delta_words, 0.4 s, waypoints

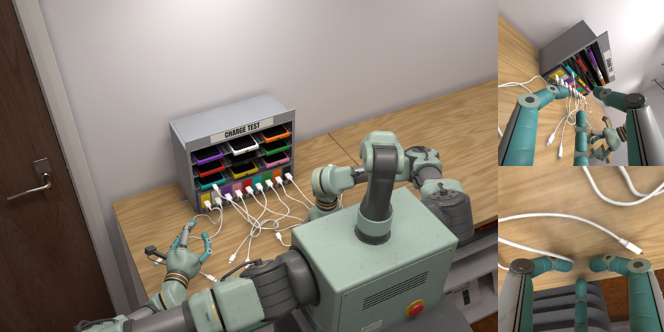R 175 1248 1089, 0 100 0, 95 0 -32, 28, tips 0 -22 133, 19 11 133, -19 11 133. L -187 1104 1003, 18 0 98, 0 -100 0, 43, tips 0 30 147, 26 -15 146, -26 -15 147. Base. Camera 1253, -2 66 75, 100 3 0

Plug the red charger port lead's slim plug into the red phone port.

R left 9 up 34 near 2 open 1t500500500i500500500m500500500 L right 0 open 1t500500500i500500500m500500500 B500500500
